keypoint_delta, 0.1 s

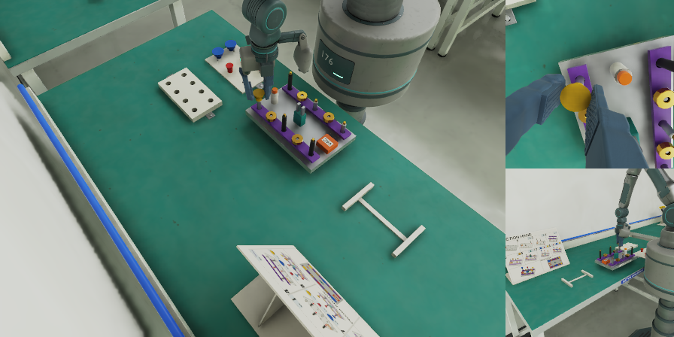R 7 713 710, -1 100 -1, 99 1 16, 29. Base. Camera 1652, -3 84 54, 100 3 0

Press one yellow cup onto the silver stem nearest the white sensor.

R499502500530500505472499496 B500500500
